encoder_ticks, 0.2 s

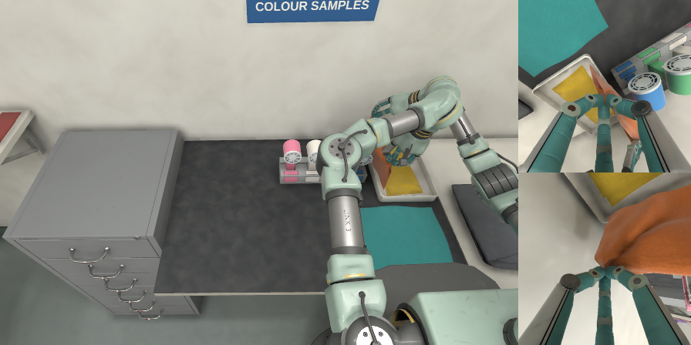R joints 78 5 -35 52 76 -95 -62, 764 -38 174, 51 40 -76, -51 85 11, 0, tips 0 -8 148, 7 5 149, -6 4 149. L joints 101 3 -86 75 -135 122 117, 560 -29 175, 20 9 -98, 2 99 10, 0, tips 0 9 147, 7 -5 148, -6 -5 148. Torso joints 248. Base. Camera -50 390 892, 63 -1 -78, -4 -100 -2
2931,2101,1655,2638,2918,970,1343,0,0,-8,148,7,5,149,-6,4,149,3202,2081,1069,2903,507,3438,3383,0,0,9,147,7,-5,148,-6,-5,148,248,0,0,2048

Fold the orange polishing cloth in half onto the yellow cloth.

2900,2108,1651,2648,2900,1000,1325,24,0,14,135,-18,-11,129,21,-13,128,3166,2088,1073,2926,490,3415,3419,19,0,-11,136,-18,10,129,18,10,129,248,0,0,2048
